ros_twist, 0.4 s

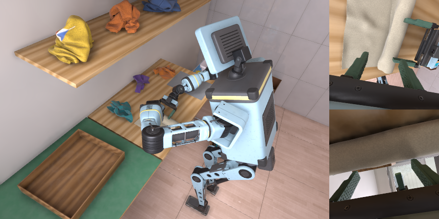R 471 68 65, 5 90 -42, -100 6 0, 108. L 444 158 119, 5 -50 -87, -5 -87 49, 65. Base. Camera -8 1037 1149, 31 -65 -69, -85 -52 10

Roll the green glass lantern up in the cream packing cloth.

right_twist: {linear: {x: 0.000, y: -0.002, z: -0.006}, angular: {x: 0.00, y: 0.00, z: 0.00}}
right_gripper: {position: 0.108}
left_twist: {linear: {x: 0.000, y: 0.000, z: 0.000}, angular: {x: 0.00, y: 0.00, z: 0.00}}
left_gripper: {position: 0.065}
cmd_vel: {linear: {x: 0.000, y: 0.000}, angular: {z: 0.000}}
